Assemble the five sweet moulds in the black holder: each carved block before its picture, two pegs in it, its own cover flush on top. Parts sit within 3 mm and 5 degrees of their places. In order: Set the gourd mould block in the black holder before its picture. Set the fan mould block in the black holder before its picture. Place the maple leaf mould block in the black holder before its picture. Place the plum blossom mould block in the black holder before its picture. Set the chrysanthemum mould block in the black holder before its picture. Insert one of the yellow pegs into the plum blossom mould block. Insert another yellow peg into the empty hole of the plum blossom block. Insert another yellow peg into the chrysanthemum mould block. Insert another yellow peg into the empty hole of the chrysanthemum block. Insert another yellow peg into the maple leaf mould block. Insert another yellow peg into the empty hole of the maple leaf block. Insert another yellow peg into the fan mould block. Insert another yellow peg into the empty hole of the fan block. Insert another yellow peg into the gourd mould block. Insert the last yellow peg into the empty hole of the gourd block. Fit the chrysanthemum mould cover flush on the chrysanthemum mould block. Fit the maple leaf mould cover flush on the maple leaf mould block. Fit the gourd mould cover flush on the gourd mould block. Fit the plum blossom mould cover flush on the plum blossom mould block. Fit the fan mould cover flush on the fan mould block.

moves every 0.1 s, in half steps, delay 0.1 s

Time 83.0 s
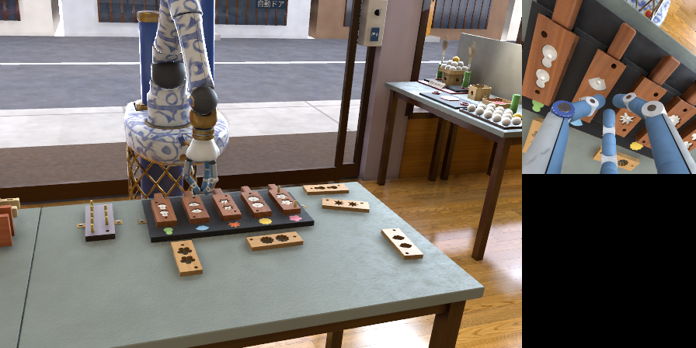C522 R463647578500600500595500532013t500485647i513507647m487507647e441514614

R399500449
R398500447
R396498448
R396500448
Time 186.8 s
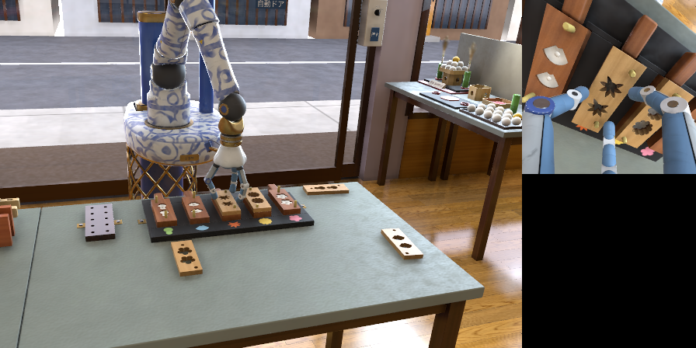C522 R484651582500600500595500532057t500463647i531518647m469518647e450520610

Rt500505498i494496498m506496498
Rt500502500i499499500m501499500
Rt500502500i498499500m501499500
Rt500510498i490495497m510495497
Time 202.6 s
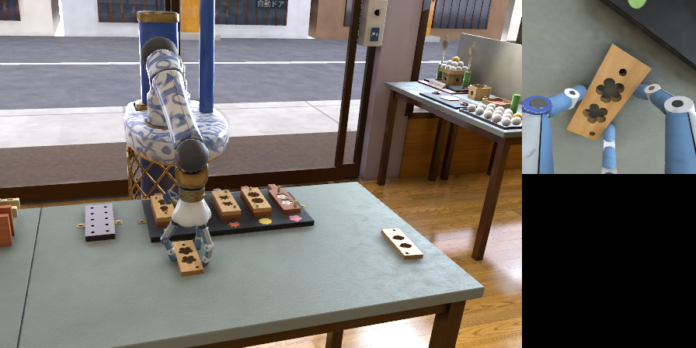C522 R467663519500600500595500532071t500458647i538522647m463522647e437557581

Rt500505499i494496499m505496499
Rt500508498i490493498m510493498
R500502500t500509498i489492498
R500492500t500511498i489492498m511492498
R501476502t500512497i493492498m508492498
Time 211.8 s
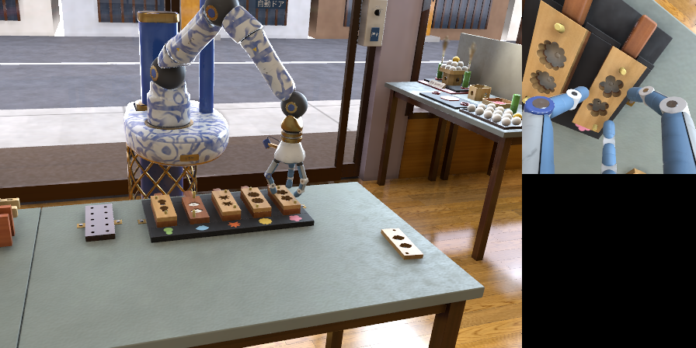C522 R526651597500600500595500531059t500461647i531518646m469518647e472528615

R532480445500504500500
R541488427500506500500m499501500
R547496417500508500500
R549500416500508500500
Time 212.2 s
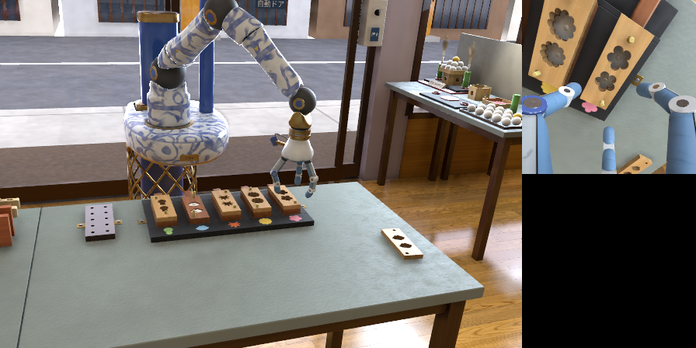C522 R531646588500600500595500530084t500450647i543525646m457525647e473532612

R545502422499508498500
R538504431499508498500
R526506450
R517506471
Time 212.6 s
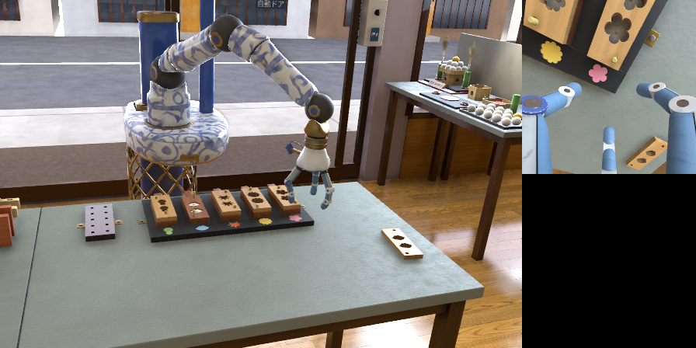C522 R541646570500600501597500524084t500450647i543525646m457525647e478546605

R509504486
R503502496
hold
hold
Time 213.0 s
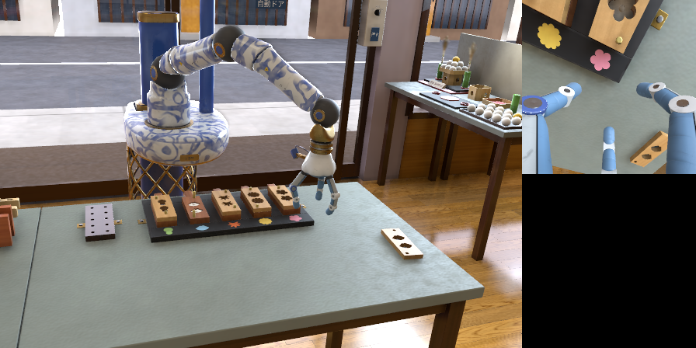C522 R544647566500600500597500523084t500450647i543525646m457525647e480550604

hold
B504506500
B510516500
B517527500
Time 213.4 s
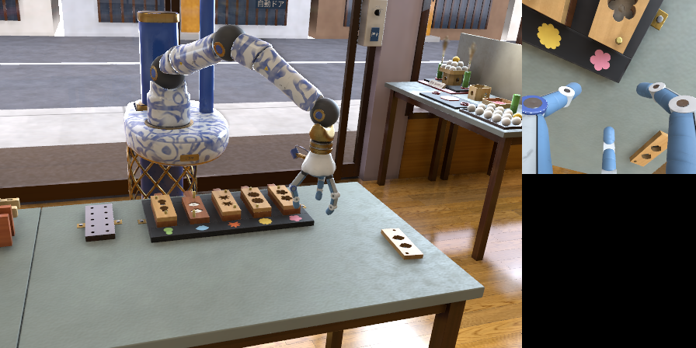C522 R544647566500600500597500523084t500450647i543525646m457525647e481550604

B523537500
B528545500
B531551500
B533554500
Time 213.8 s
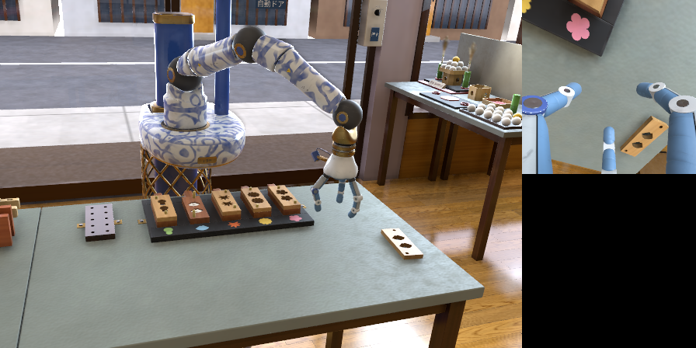C522 R561647562500600500597500523084t500450647i543525646m457525647e497550600

B535556500
B533552500
B530548500
B525541500
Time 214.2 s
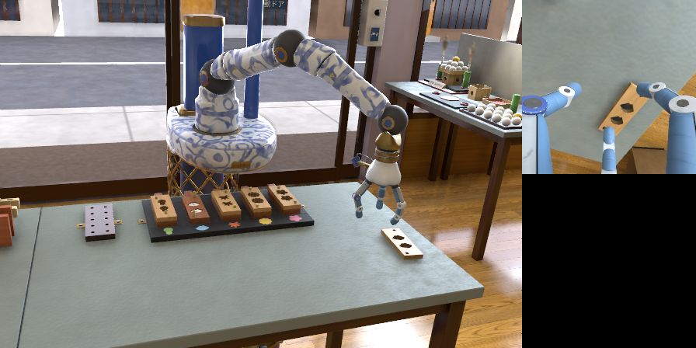C522 R587647556500600500597500523084t500450647i543525646m457525647e523550594

B520533500
B513522500
B507510500
hold
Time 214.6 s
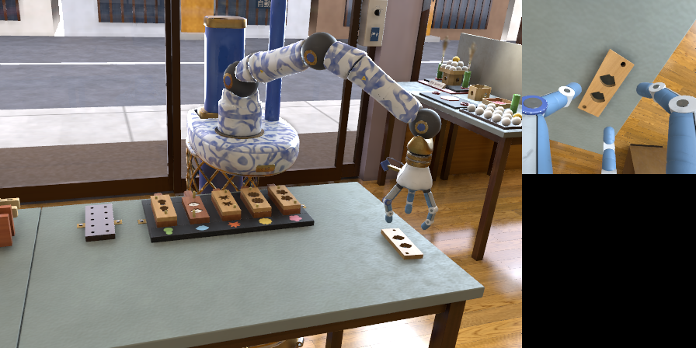C522 R604648552500600500597500523084t500450647i543525646m457525647e540550590

hold
hold
hold
R499512498
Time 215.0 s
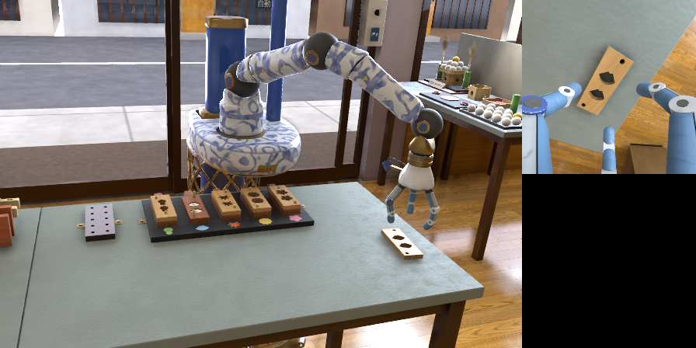C522 R604647551500600500597500523084t500450647i543525646m457525647e540550590

R498526496
R498532496
R498528496
R501518497
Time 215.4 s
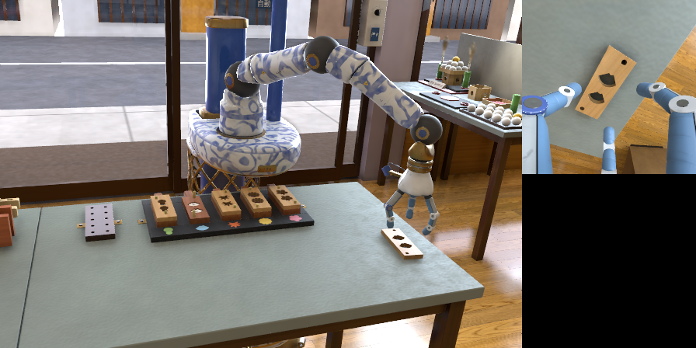C522 R604652551500600500597500523084t500450647i543525646m457525647e541552589

R499510498
hold
hold
hold
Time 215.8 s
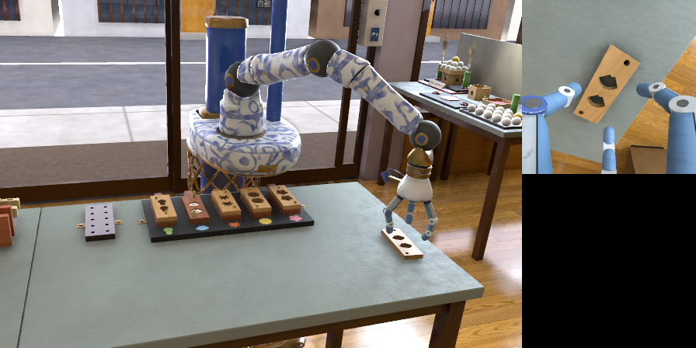C522 R604654550500600500597500523084t500450647i543525646m457525647e541554588

hold
R501508502
R501518502
R502532499
R502540499
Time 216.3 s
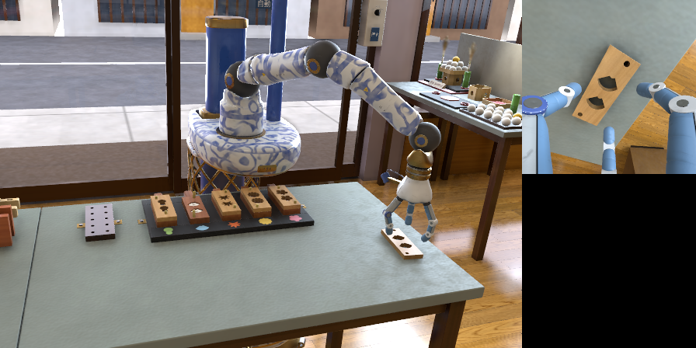C522 R604656551500600500597500523084t500450647i543525646m457525647e542555588

R500536500
R500524500
R498512501
hold
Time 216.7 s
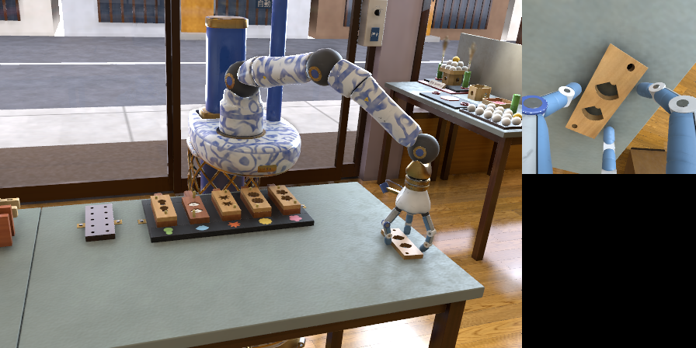C522 R604663551500600500597500523084t500450647i543525646m457525647e543560587

hold
hold
Rt500505500i495497500m505497500
Rt500511500i490494500m510494500
Rt500512500i489494500m510494500
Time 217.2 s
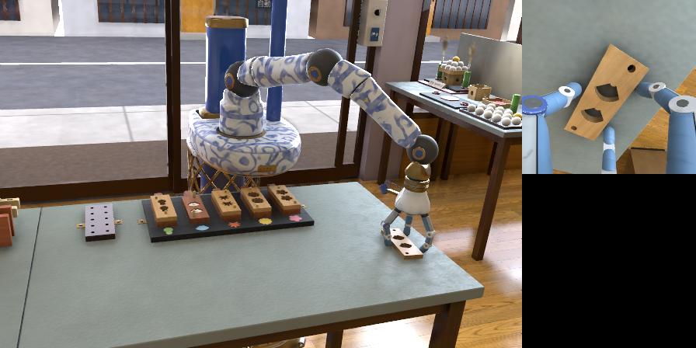C522 R604664551500600500597500523083t500451647i543525646m457525646e543560587

Rt500512500i490494500m510494500
Rt500502499i499499500m502499500
Rt500506498i497495499m505496499
Rt500509497i493492497m509493497
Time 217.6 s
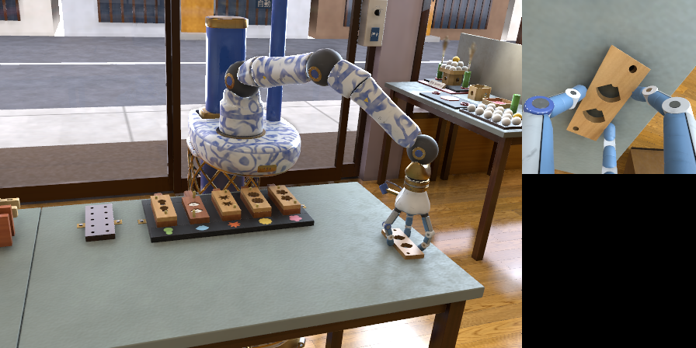C522 R604663551500600500597500523068t500457647i535522647m464522647e543560587

R500502500t500510498
R500494500t500512498i491491498m509492498
R500480500i493492498m505492499
R494458501m504492499
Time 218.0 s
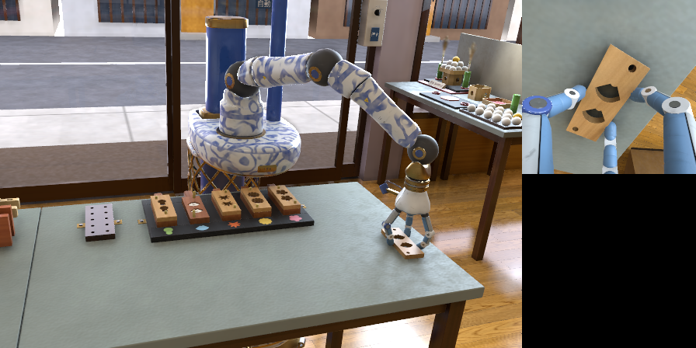C522 R604663551500600500597500523063t500457647i532520646m468521645e543560587

R481432503i495492499m503492499
R455428510
R422444515i496491499m503492499
R397466519
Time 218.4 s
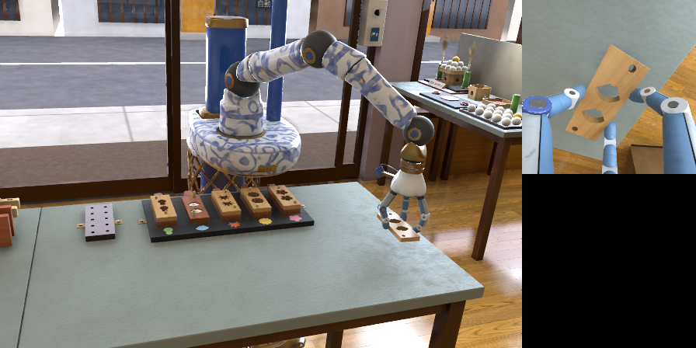C522 R598651552500600499597500523063t500457647i531520646m468520646e538549589

R387484520501498502500
R383496522i497490498m502492499
R385500521501498502500
R385500521503498501500
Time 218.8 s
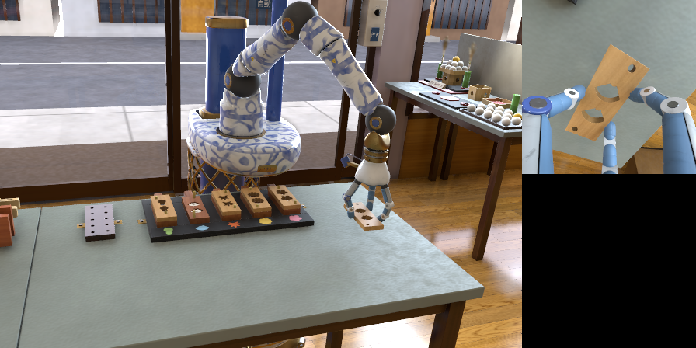C522 R577647555500600499597500524063t500457647i532520646m468520646e525532590

R385500521503498501500
R385500521501496502500i498491498m501491499
R387500520
R387500520501498502500
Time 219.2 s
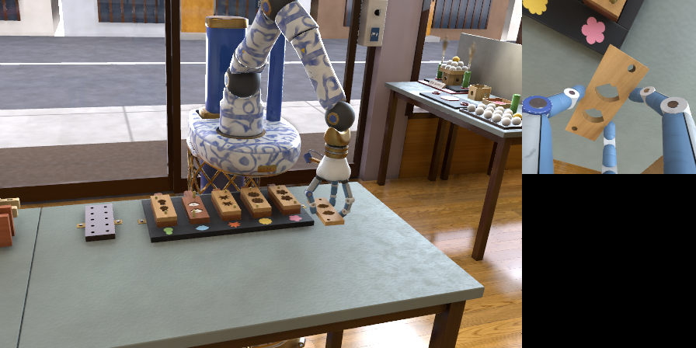C522 R550647560501600499596500526063t500456647i532519646m468519646e511522593

R385500521503498501500i492494498m508495498
R383500522
R385498521501498502500
R385498521501496502500
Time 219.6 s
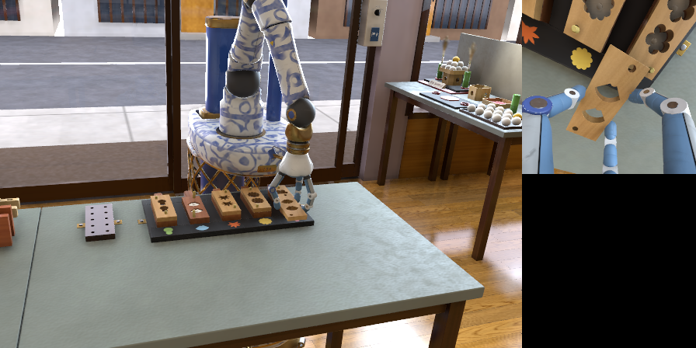C522 R526648564501600500596499527061t500457647i529520646m470521646e499516596

R388500522i495492498m504492498
R388500522501498502500
R387500520501498502500
R385500521501498502500i495493498m505494498
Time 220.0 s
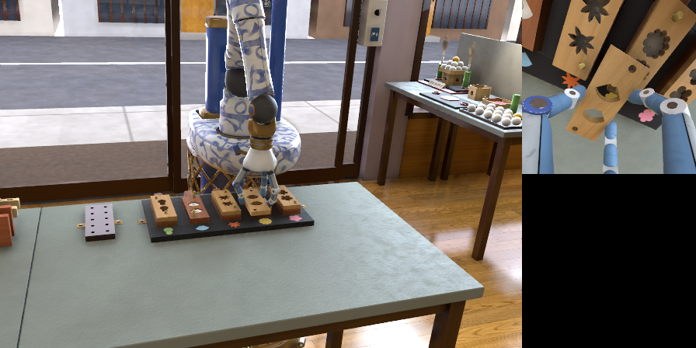C522 R502647569500600500596500530060t500457647i529520646m470520645e486512601

R385500521500498500500
R389500521
R396500520
R417500514
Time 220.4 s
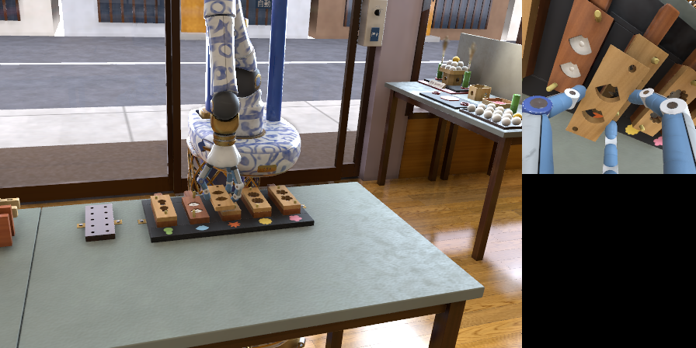C522 R478648573501600500595499531060t500457647i529520646m471521645e472510606

R444500509501500502500
R469502505
R486502503
hold
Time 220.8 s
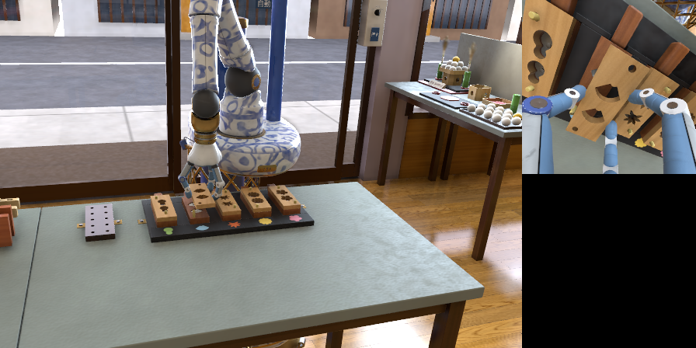C522 R467648575500600500595500531060t500457647i529520646m471521645e465511609

hold
hold
R493502499499500503500
R486504498m503493499
R484508499499500503500
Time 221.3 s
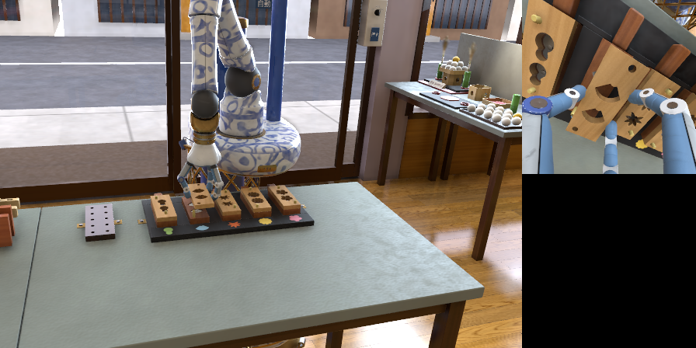C522 R466648575499600500595501531060t500457647i529520646m471521645e465511608

R487508500499500503500
R491508500
R497506499m504494499
R500508500
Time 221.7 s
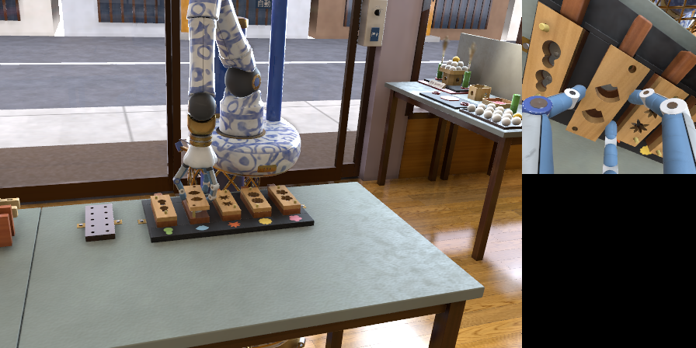C522 R464650575498600499595502531060t500457647i529520645m471520645e464512607

R500508500
hold
hold
hold
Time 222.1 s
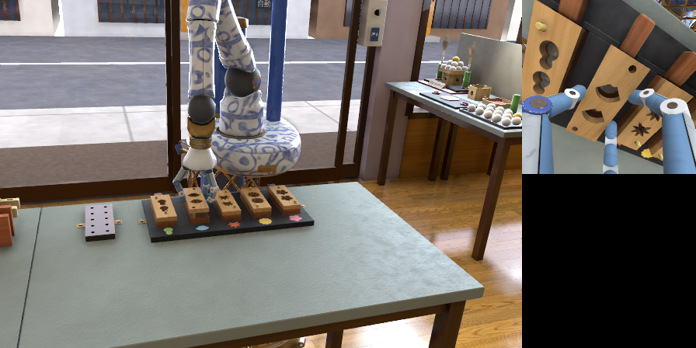C522 R464652575498600499595502531060t500457647i529521645m471521645e464513605

R500506500t500517496i489489496m511490496
R500512500t500523494i482485493m518486493
R500514500499498498500t500523493i482485492
R500516500498498501500t500526492i484484492m514485493
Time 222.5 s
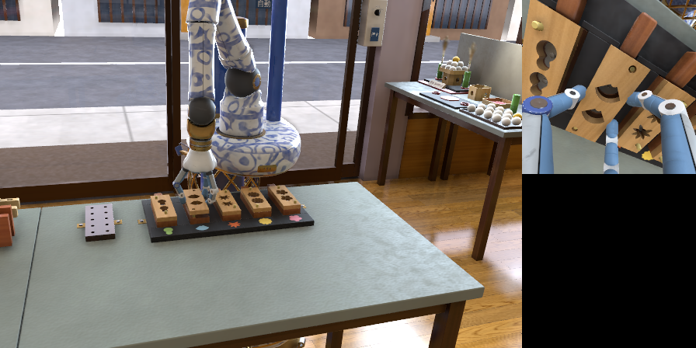C522 R464653575498600499595502531055t500458647i525520645m475520644e465514604

R500518500497498504500t500526493i490484494m509485495
R500516500497500506500i493483495m508484495
R500512500498500505500
Ri494481496m507483495
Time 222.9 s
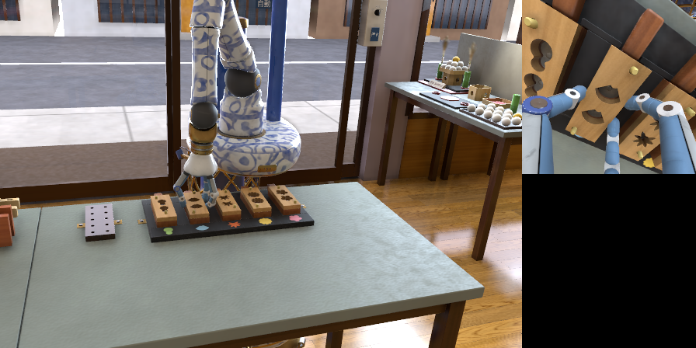C522 R464656575495600497595505532050t500458647i519520643m479520643e468515600

hold
Ri495481495m506483496
Rt500520495i493489496m507490497
R497504499t500507499i498495499m502496499
Rt500499500i501500500m500501500
R497502499i502500500m499500500
R499498498t500498500i502500500m498500500
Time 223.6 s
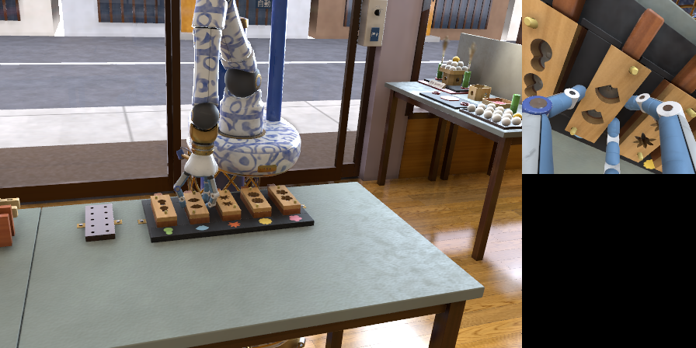C522 R464656575495600497595506532051t500457647i520521644m479520643e469515599

R499486498t500498500i503500500m497500500
R499470498501500497500t500495500i509502501m491502501
R498444501503500496500t500490500i521507502m480507503
R498420501502500495500t500493500i521505503m481505503
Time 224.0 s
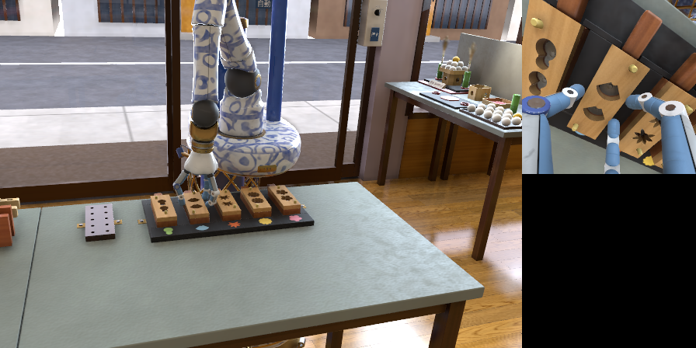C522 R464653574495600498595505532058t500454647i523522644m476521643e468513603

R501408502502500495500t500497500i514502502m487502502
R501410502503500494500t500502500
R502428499t500503500m498499500
R502454499503500496500
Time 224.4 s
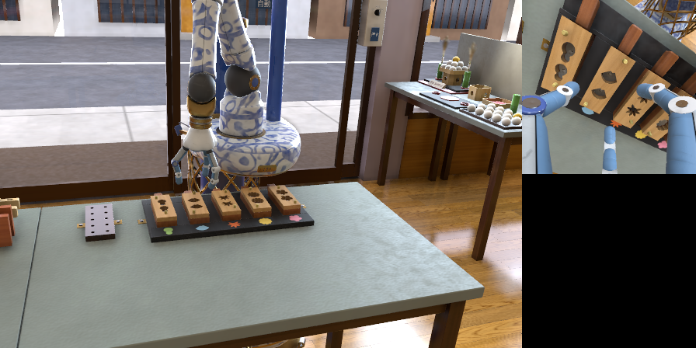C522 R463635575498600499595502532085t500447647i542526647m458525646e468505621

R502480499m499500500
R500494500i501500500
hold
hold
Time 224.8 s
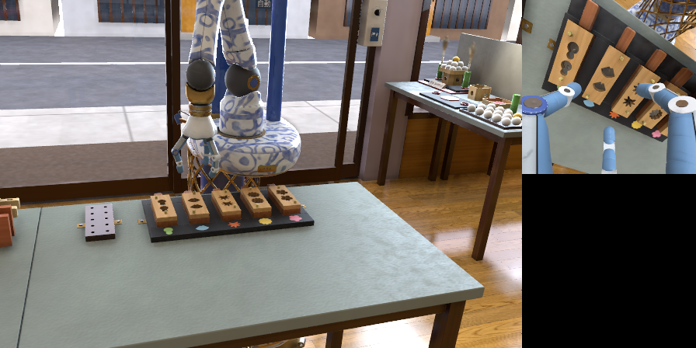C522 R464629575500600500595500532084t500450647i543525647m457525646e470503625

hold
hold
hold
hold
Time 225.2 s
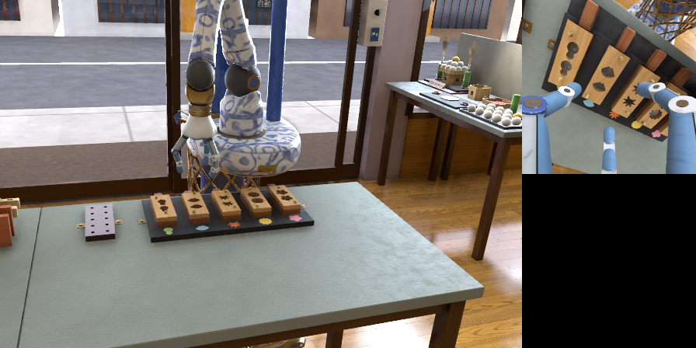C522 R464629575500600500595500532084t500450647i543525647m457525646e470503625

hold
hold
hold
hold
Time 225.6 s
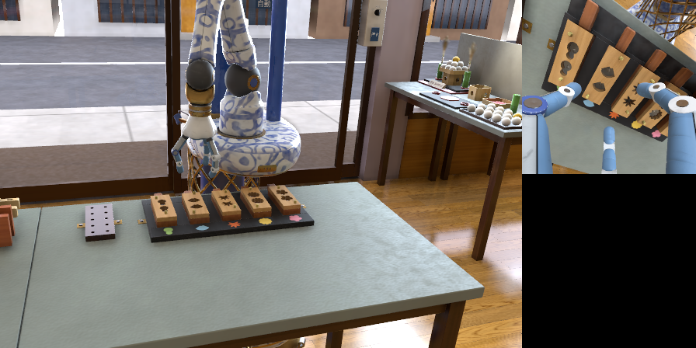C522 R464629575500600500595500532084t500450647i543525647m457525646e470503625

done
